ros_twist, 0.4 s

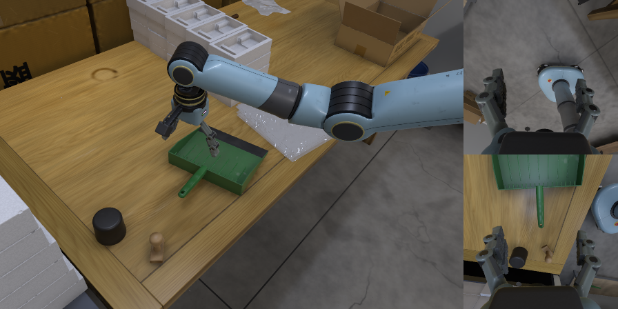R 568 -485 953, -4 -8 -100, -86 52 -1, 104. L 502 241 918, 0 0 -100, 0 -100 0, 104. Camera 570 126 1545, -12 -70 -71, -99 7 10

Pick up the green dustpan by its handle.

right_twist: {linear: {x: 0.000, y: 0.003, z: -0.047}, angular: {x: 0.00, y: 0.00, z: 0.00}}
right_gripper: {position: 0.104}
left_twist: {linear: {x: 0.000, y: 0.000, z: -0.047}, angular: {x: 0.00, y: 0.00, z: 0.00}}
left_gripper: {position: 0.104}
